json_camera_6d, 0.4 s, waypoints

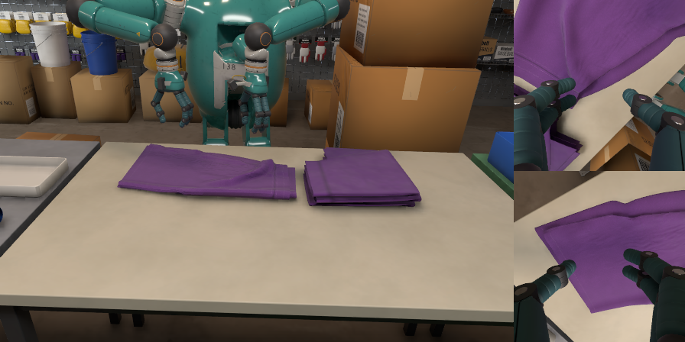R -249 -153 1182, 1 90 44, 92 16 -35, 57, tips 0 -37 145, 12 37 147, -12 37 147. L -15 -135 1126, -8 90 42, -51 -40 76, 57, tips 0 38 145, 12 -36 146, -12 -36 146. Base. Camera 533, 3 -89 -46
{"right": {"position": [-0.249, -0.153, 1.182], "rotation": [0.387, -0.408, 0.826, 0.922, 0.164, -0.351], "gripper": 0.057, "thumb": [0.000, -0.037, 0.145], "index": [0.012, 0.037, 0.147], "middle": [-0.012, 0.037, 0.147]}, "left": {"position": [-0.015, -0.135, 1.126], "rotation": [-0.857, 0.157, -0.491, -0.510, -0.400, 0.761], "gripper": 0.057, "thumb": [0.000, 0.038, 0.145], "index": [0.012, -0.036, 0.146], "middle": [-0.012, -0.036, 0.146]}, "base": [0.000, 0.000, 0.000]}

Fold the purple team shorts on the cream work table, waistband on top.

{"right": {"position": [-0.241, -0.150, 1.167], "rotation": [0.435, -0.395, 0.809, 0.900, 0.206, -0.383], "gripper": 0.058, "thumb": [0.000, -0.038, 0.145], "index": [0.012, 0.037, 0.147], "middle": [-0.012, 0.037, 0.147]}, "left": {"position": [-0.022, -0.142, 1.133], "rotation": [-0.946, 0.120, -0.300, -0.322, -0.440, 0.838], "gripper": 0.058, "thumb": [0.000, 0.038, 0.145], "index": [0.012, -0.037, 0.146], "middle": [-0.012, -0.037, 0.146]}, "base": [0.000, 0.000, 0.000]}
